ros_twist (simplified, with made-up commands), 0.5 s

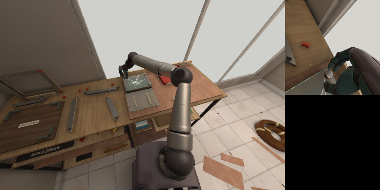R 685 273 72, -1 -1 -100, 67 74 -1, 33, tips 15 24 124, 24 71 125, 6 71 125, -10 41 61, -22 39 56. Base. Camera 20 150 613, 64 -3 -77, -5 -100 0

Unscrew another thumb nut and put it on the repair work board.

twist: {linear: {x: 0.001, y: 0.002, z: -0.001}, angular: {x: 0.01, y: -0.01, z: -1.92}}
gripper: {position: 0.033}
thumb: {thumb_x: 0.000, thumb_y: 0.000, thumb_z: 0.000}
index: {index_x: 0.000, index_y: 0.000, index_z: 0.000}
middle: {middle_x: 0.000, middle_y: 0.000, middle_z: 0.000}
ring: {ring_x: 0.000, ring_y: 0.000, ring_z: 0.007}
little: {little_x: -0.001, little_y: 0.000, little_z: 0.002}
cmd_vel: {linear: {x: 0.000, y: 0.000}, angular: {z: 0.000}}
